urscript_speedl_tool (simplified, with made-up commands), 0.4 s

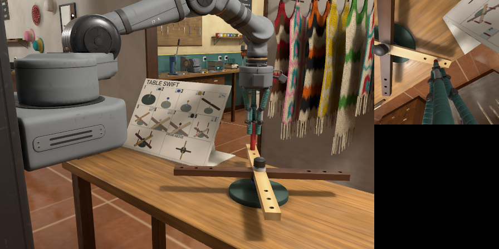R 208 261 990, 0 100 0, -81 0 58, 14. Base. Camera 400, 0 24 97, 100 1 0

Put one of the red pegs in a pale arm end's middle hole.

speedl(in_tool([-0.001, 0.000, -0.002, 0.00, 0.00, 0.00]), a=5)
rq_move(179)
set_base([0.000, 0.000, 0.000])
